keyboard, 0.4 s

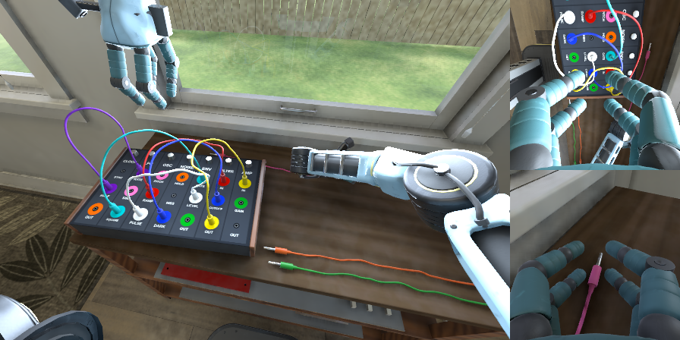R 321 486 450, 87 40 28, 31 0 -95, 22, tips 19 -19 131, 19 19 131, -19 19 131, -19 -19 131. L -169 177 332, -8 100 1, 17 0 99, 21, tips 18 19 131, 19 -19 131, -19 -18 131, -19 19 131. Base. Camera 538, 0 75 67, 100 0 0

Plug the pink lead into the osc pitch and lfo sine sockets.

R> d2 f13 w1 l1
